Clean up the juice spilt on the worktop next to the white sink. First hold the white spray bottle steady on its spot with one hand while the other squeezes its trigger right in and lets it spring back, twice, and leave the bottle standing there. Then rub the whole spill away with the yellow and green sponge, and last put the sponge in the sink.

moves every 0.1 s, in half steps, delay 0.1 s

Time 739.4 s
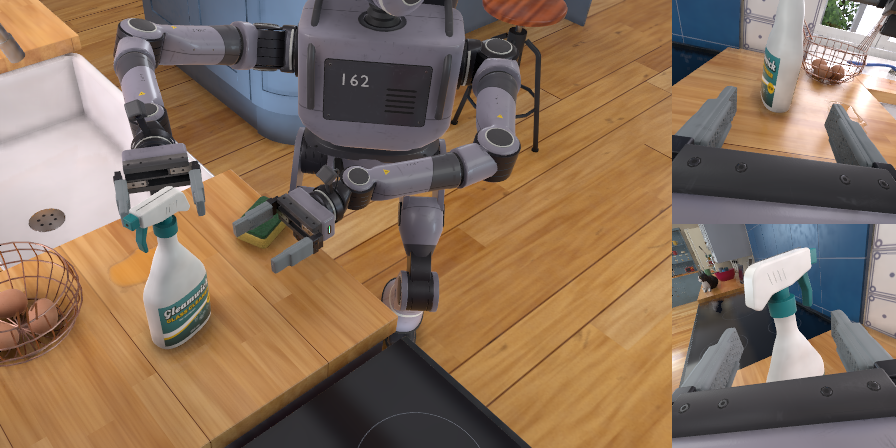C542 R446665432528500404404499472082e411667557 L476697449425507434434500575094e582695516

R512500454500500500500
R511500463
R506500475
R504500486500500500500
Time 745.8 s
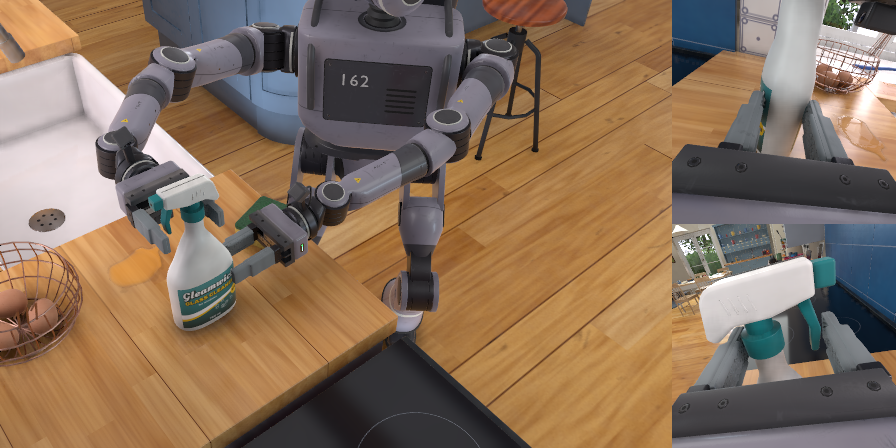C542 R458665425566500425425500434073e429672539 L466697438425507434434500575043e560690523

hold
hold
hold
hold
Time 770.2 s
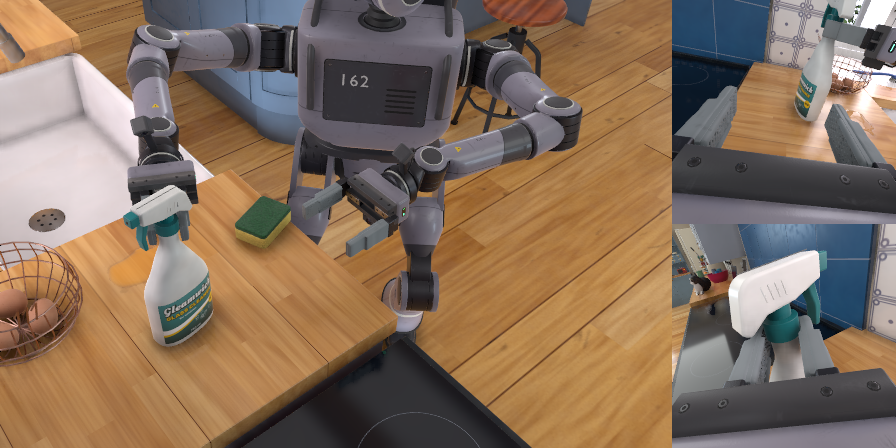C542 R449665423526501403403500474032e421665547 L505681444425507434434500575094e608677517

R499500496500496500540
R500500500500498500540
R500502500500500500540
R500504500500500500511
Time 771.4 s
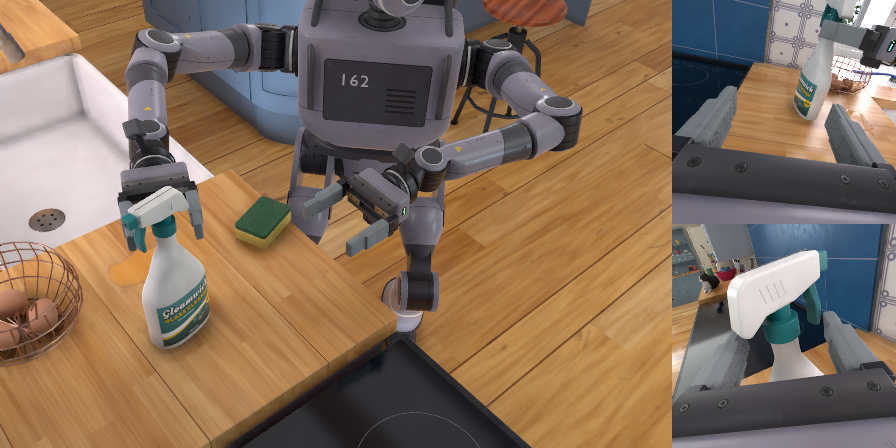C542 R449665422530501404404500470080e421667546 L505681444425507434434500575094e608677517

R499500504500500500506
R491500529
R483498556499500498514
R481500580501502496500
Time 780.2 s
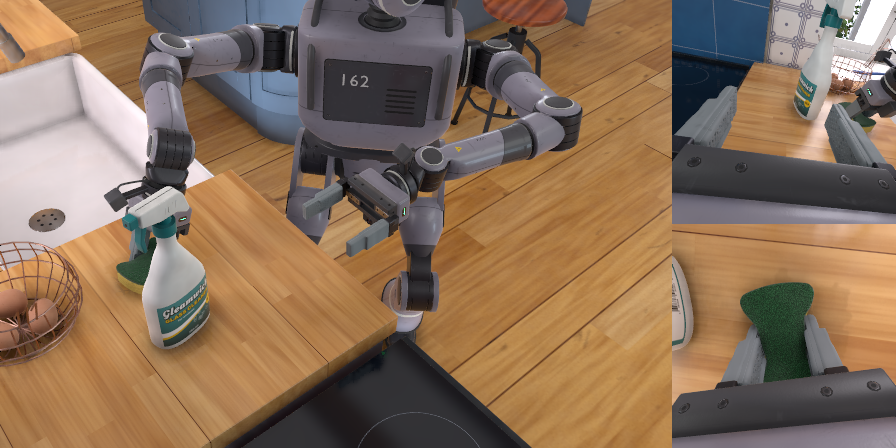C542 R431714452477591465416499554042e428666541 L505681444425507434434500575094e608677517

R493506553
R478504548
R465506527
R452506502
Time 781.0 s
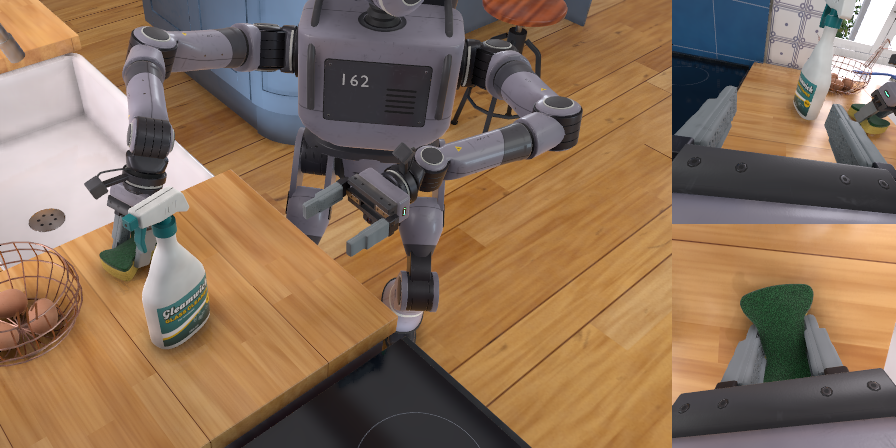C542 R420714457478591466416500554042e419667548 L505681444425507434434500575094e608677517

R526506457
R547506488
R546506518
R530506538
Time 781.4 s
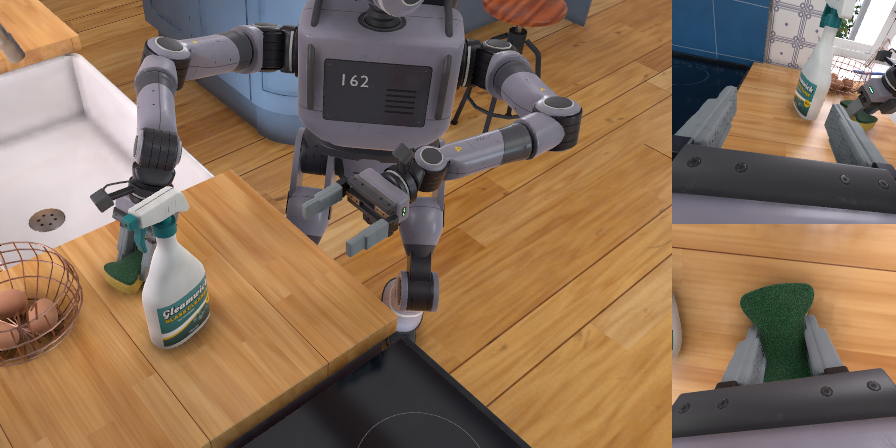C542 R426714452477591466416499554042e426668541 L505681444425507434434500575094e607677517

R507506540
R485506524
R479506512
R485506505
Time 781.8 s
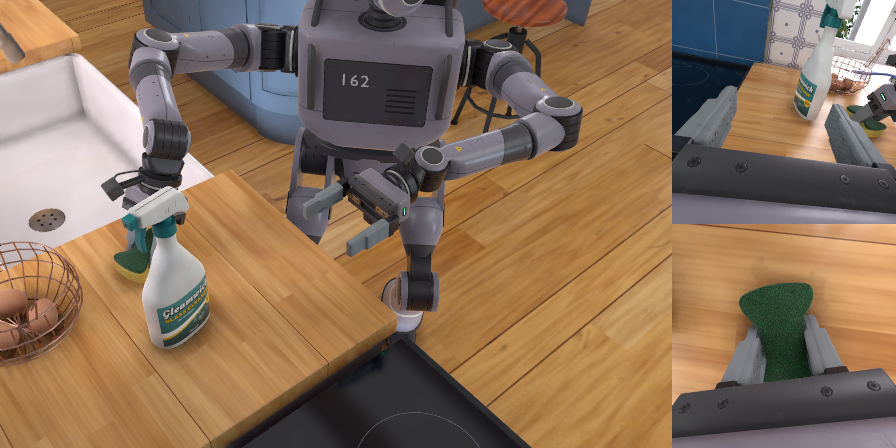C542 R426714458477591465416500554042e421667547 L505681444425507434434500575094e608677517

hold
hold
R494476506
R490448514502502499500
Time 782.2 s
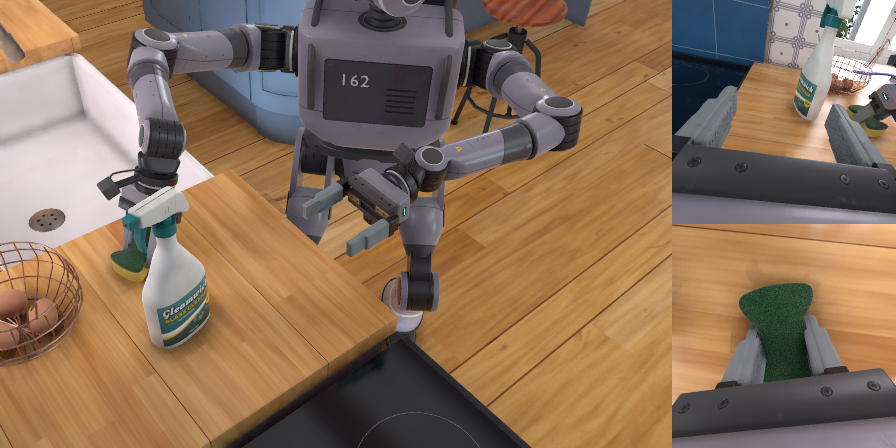C542 R425714458478591466416500554042e420667547 L505681444425507434434500575094e608677517

R477440539503504497500
R464454567507504496500e462480551
R451470586508506493500e450486565
R449484591510506492500
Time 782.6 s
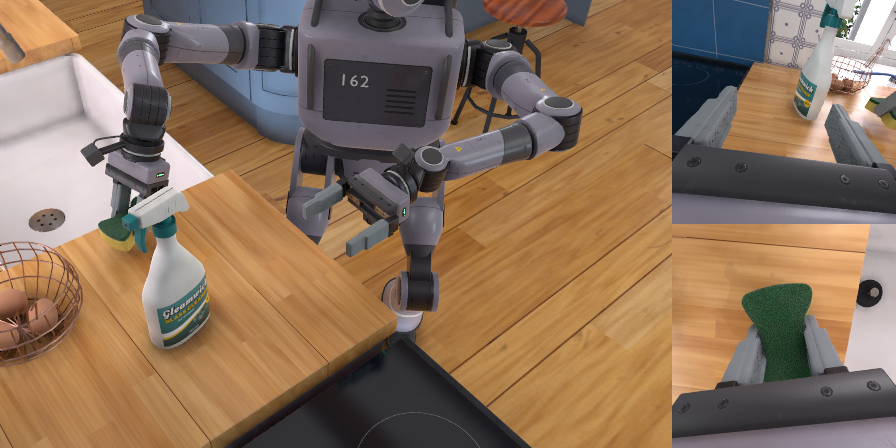C542 R419703469479593469417500556042e415663554 L505681444425507434434500575094e607677517

R447500594510508492500
R447514594510508492500
R451530591511506494500
R453542586511506494500
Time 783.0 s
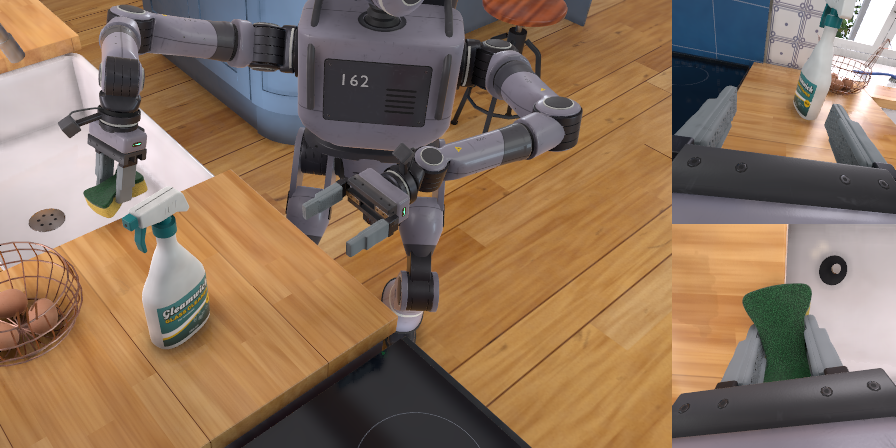C542 R407704489483596477421501561042e404666569 L505681444425507435434500575094e608677517

R454554581511506494500
R458560575508506493500
R463558565507506496500
R470550555507504496500
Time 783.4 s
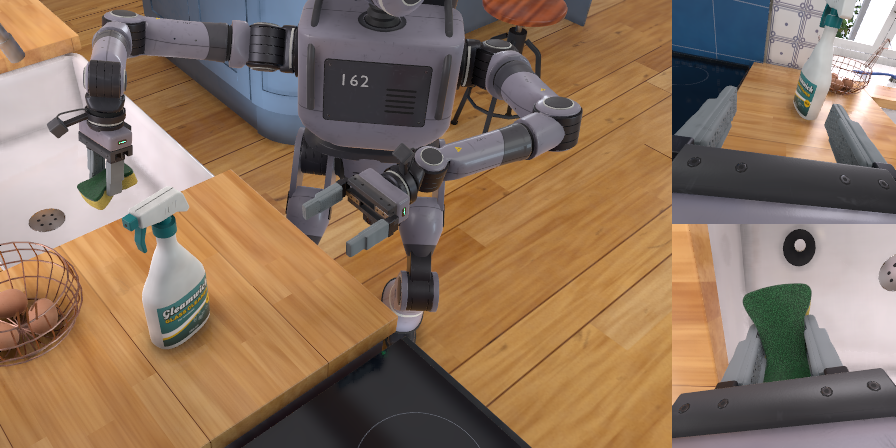C542 R398716507487598484424500565042e396676584 L505681444425507434434500575094e608677517

R478538541505504496500
R484528529504502499500
R492516515
R497506505502500499500
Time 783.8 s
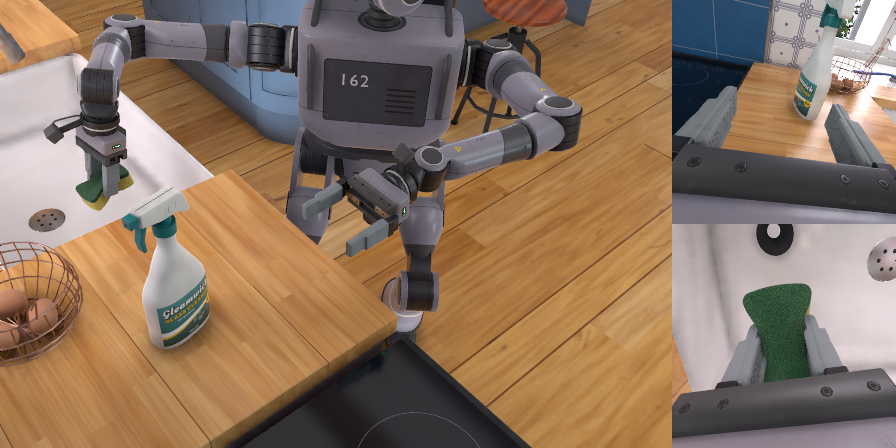C542 R393723515488598487425499566042e394682593 L505681444425507434434500575094e608677517

hold
hold
R500526500
R500554500
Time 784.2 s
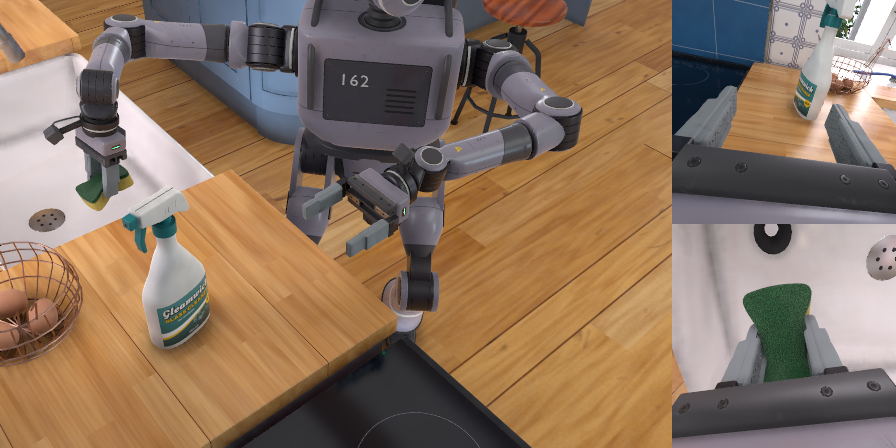C542 R393724515488599488425499566042e394683593 L505681444425507434434500575094e607677517

R500574500
R502582499
R502584499
R502582499497502499500
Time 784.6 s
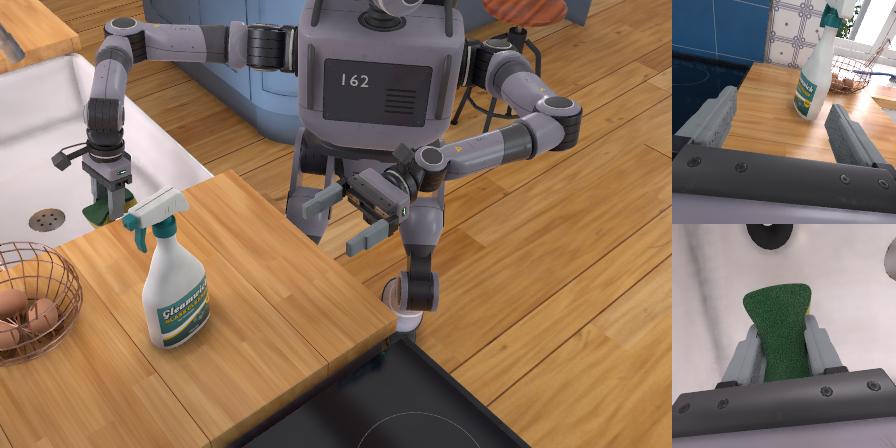C542 R393741515488599488425499566042e394685594 L505681444425507434434500575094e608677517

R502570499
R500560500
R500546500
R502536499
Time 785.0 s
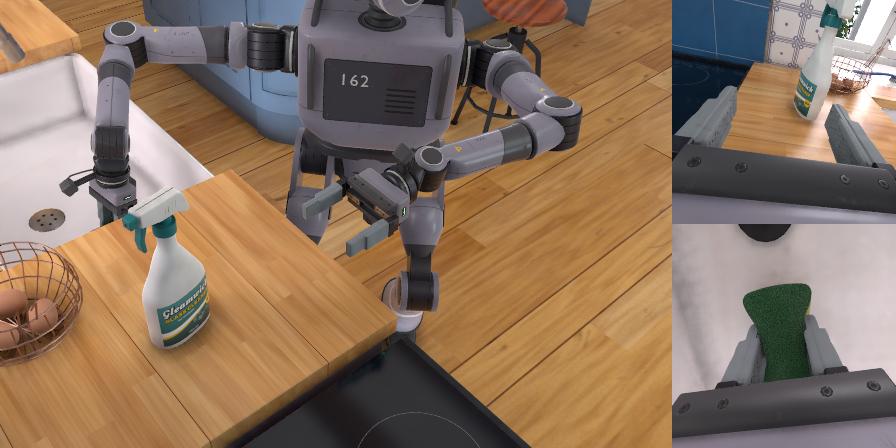C542 R393756515488598487425500567042e394687593 L505681444425507434434500575094e608677517

R502530499
R500528500
R500524500
R500522500
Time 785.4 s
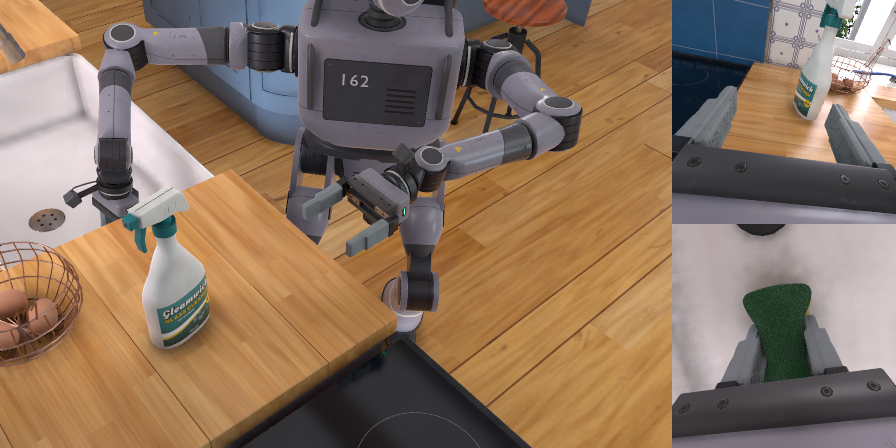C542 R393762515488598487425500566042e394688592 L505681444425507434434500575094e608677517

hold
R500504500
hold
hold
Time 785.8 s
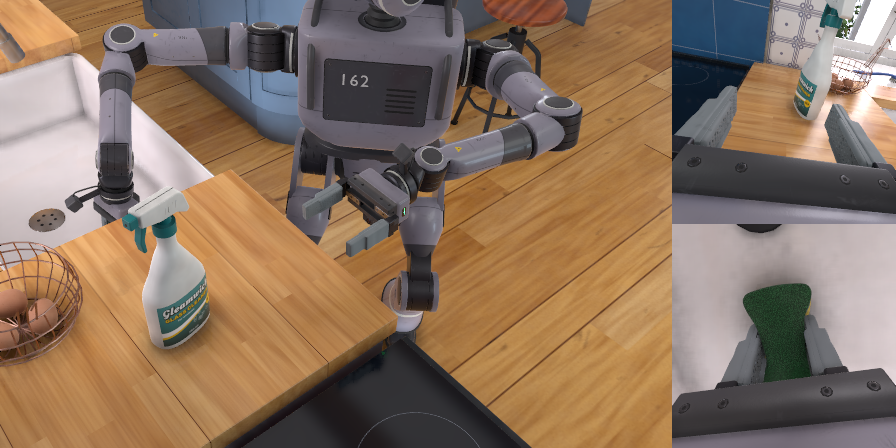C542 R393765515488598487425500566042e394688591 L505681444425507434434500575094e608677517

R500500500500500500540
R500500500500500500540
R500500500500500500540
R498500501500500500540
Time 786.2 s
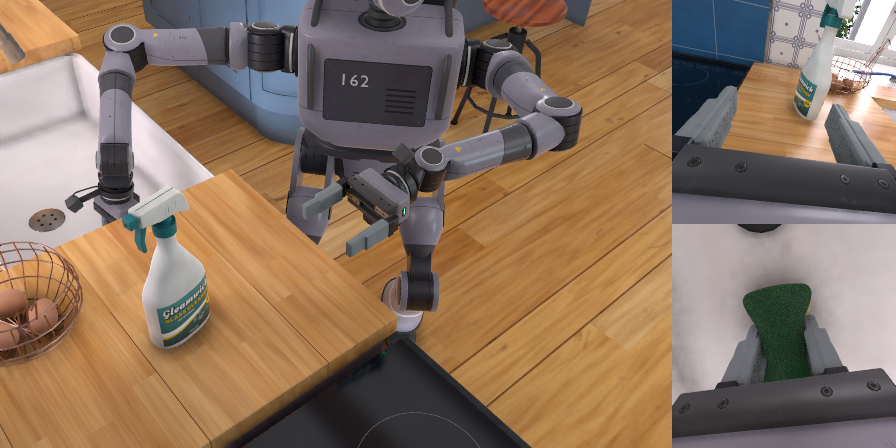C542 R393765515488598487425500566042e394688591 L505681444425507434434500575094e608677517

R498500501500500500534
hold
hold
hold
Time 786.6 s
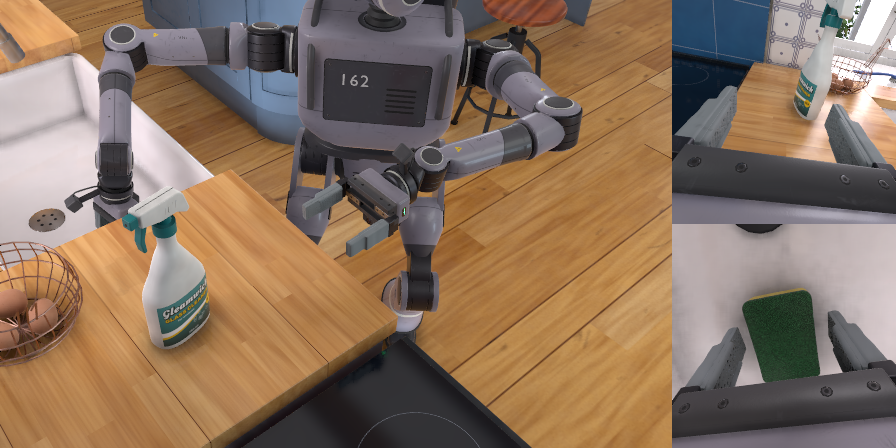C542 R393765515488598487425500566088e394688591 L505681444425507434434500575094e608677517

R500496500
R500480500
R502460499
R502440499
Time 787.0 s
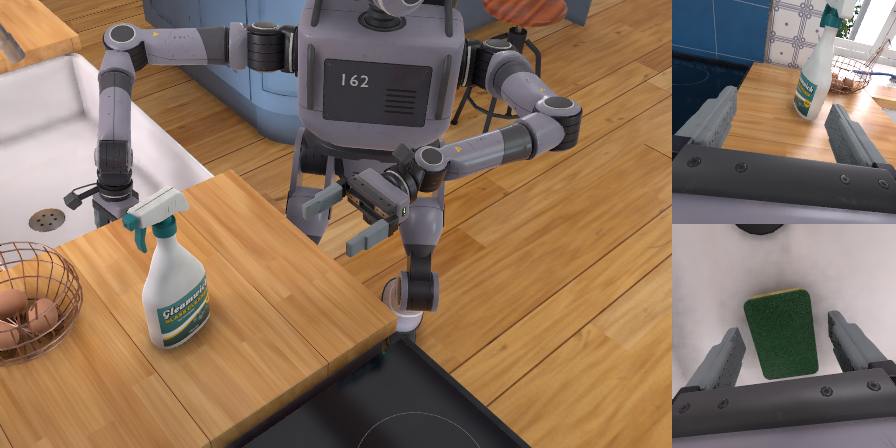C542 R393762515488598487425500567088e394688591 L505682444425507434434500575094e607677517

R500428500500500500503
R498416501
R500406500
R500400500
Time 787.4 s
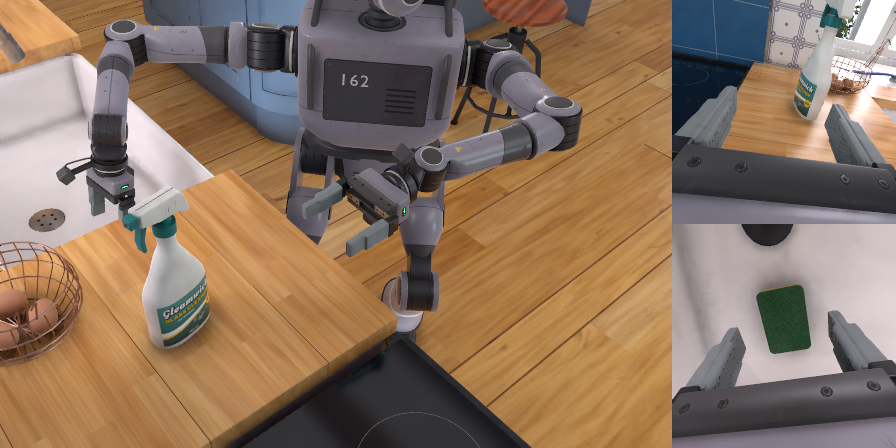C542 R393745515489598487425500567091e394687594 L505681444425507434434500575094e608677517

R499398498
R499400498
R499402498503500501500
R500404500
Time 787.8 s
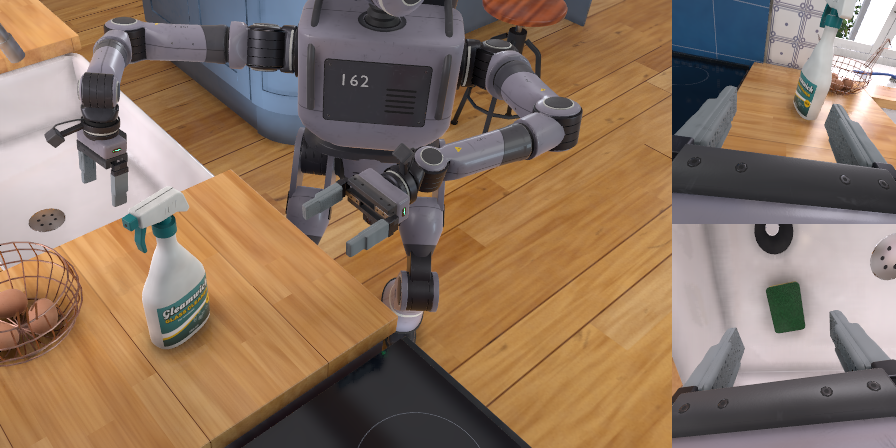C542 R393723515489599487425501567091e394685593 L505682444425507434434500575094e608677517

R498412501501500502503e506468485
R498428501e506470485
R500440500
R500468500
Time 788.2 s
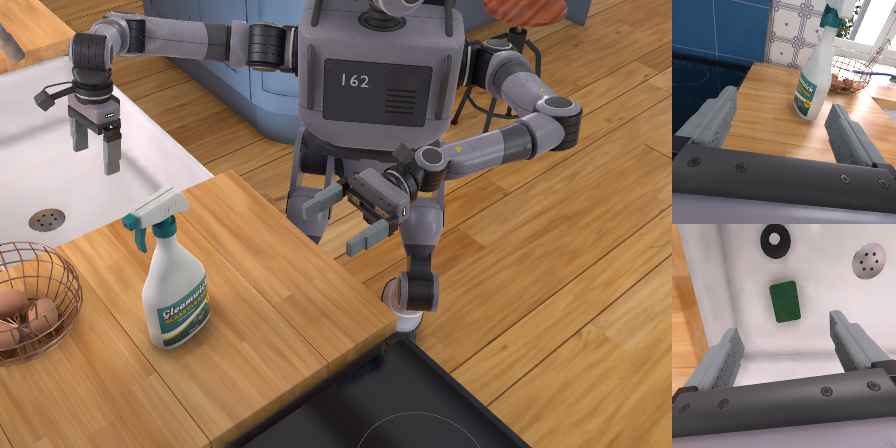C542 R393705515488598487425500567094e395679589 L505681444425507434434500575094e607677517

hold
hold
hold
hold
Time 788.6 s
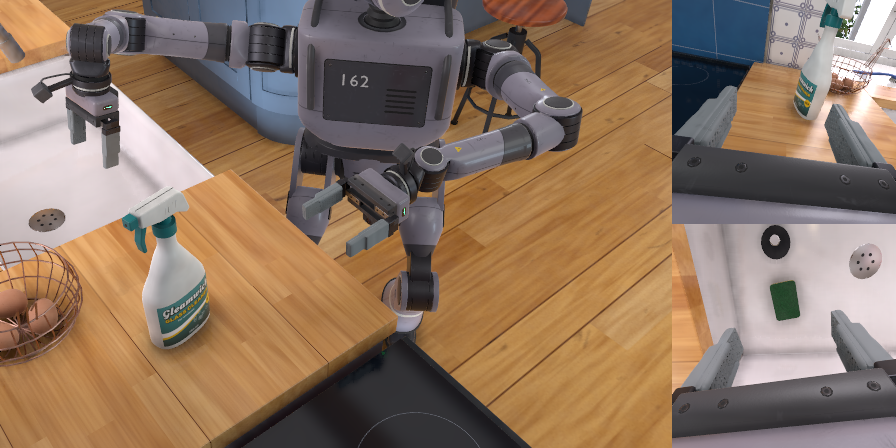C542 R393702515488598487425500567094e395677588 L505682444425507434434500575094e608677517

hold
hold
hold
hold
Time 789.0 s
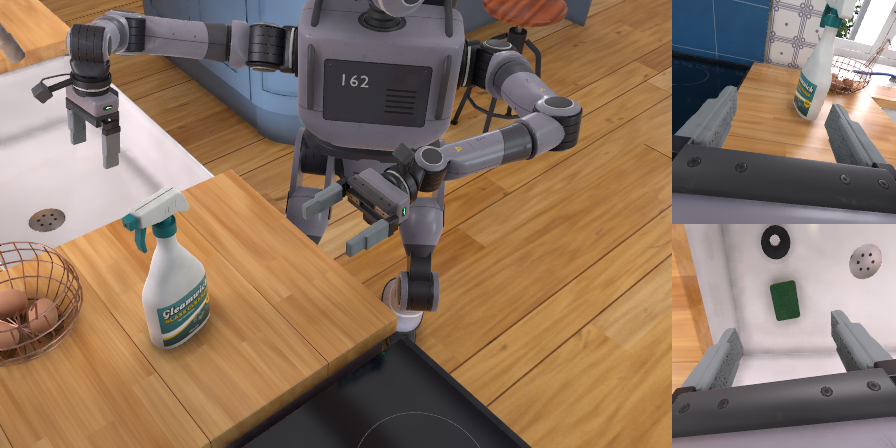C542 R393702515488598487425500567094e395677588 L505681444425507434434500575094e607677517

hold
hold
hold
hold
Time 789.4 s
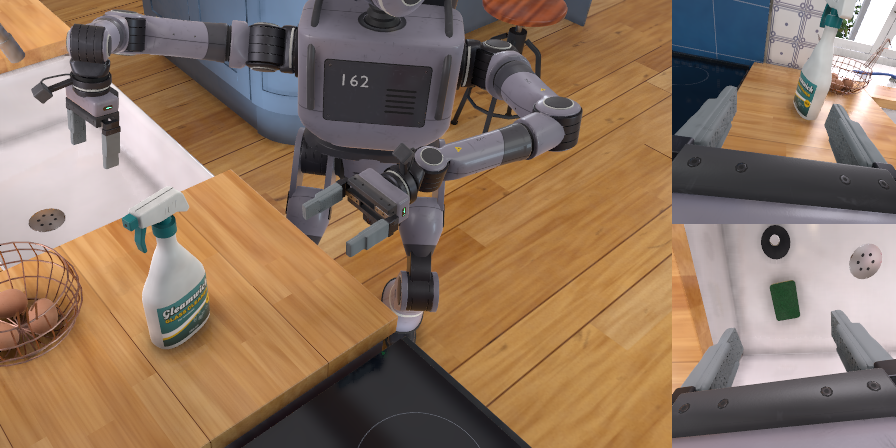C542 R393702515488598487425500567094e395677588 L505681444425507434434500575094e607677517

hold
hold
hold
hold
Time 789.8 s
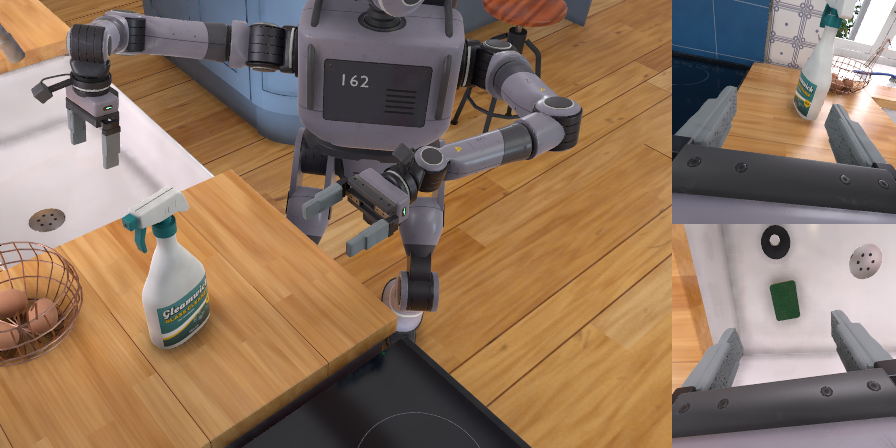C542 R393702515488598487425500567094e395677588 L505681444425507434434500575094e607677517

hold
hold
hold
hold
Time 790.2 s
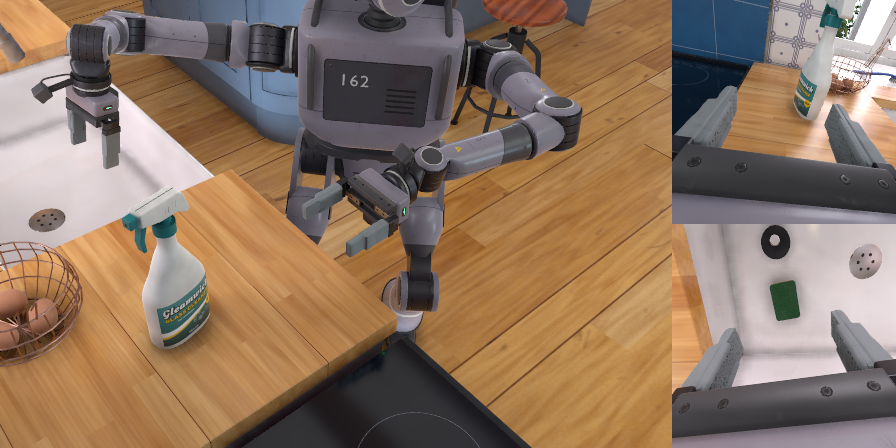C542 R393702515488598487425500567094e395677588 L505681444425507434434500575094e607677517

done
